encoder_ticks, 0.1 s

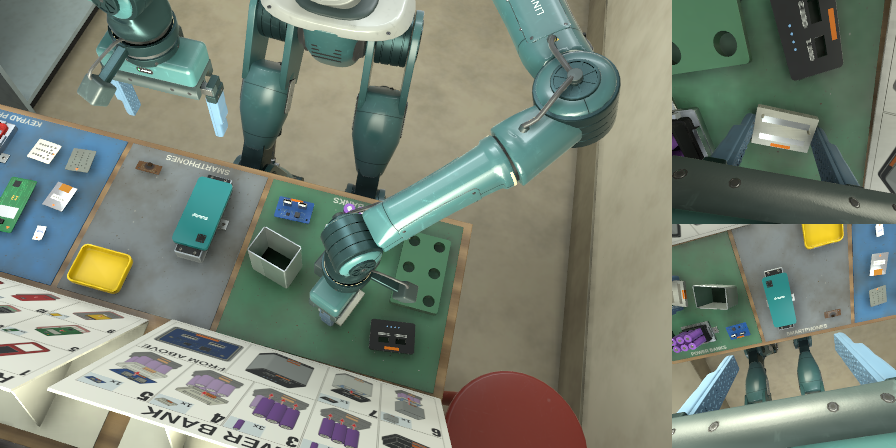R joints 97 31 -78 107 -79 103 -103, 406 -94 252, 0 0 -100, 0 -100 0, 110. L joints 92 30 -116 84 -86 64 -59, 511 165 15, 1 -1 -100, 93 -36 1, 64. Torso joints 358. Base. Camera 774 196 815, -44 -8 -90, -26 97 4
3154,2406,1159,3263,1145,3221,878,110,3090,2393,728,3004,1071,2781,1379,64,358,0,0,2048

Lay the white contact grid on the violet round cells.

3154,2406,1159,3264,1146,3221,879,110,3101,2398,731,3012,1076,2791,1381,55,358,0,0,2048
